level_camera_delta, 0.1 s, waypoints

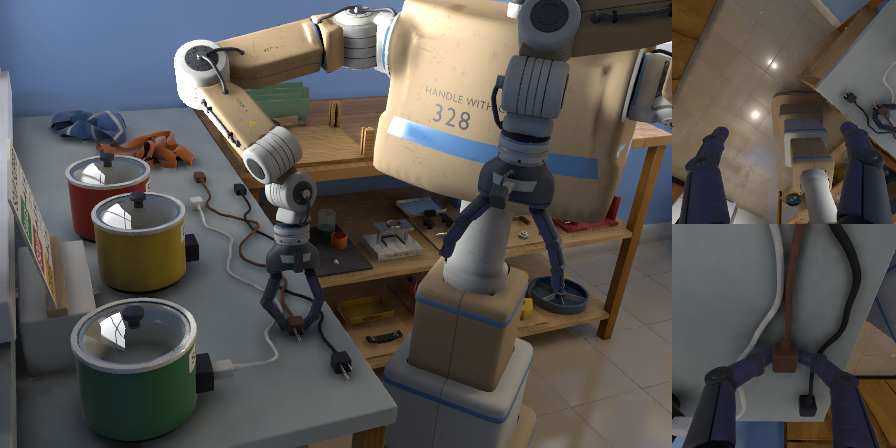R -28 720 1033, 7 97 -23, 95 1 32, 21, tips 0 -18 145, 0 20 146. L 244 451 804, 0 100 0, -89 0 46, 126, tips 0 75 146, 0 -74 147. Base. Camera 738, 3 45 89, 100 -6 0

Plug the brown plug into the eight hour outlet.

R477461496500517500485t500528485i500458475 L500500500500500500500 B500500500
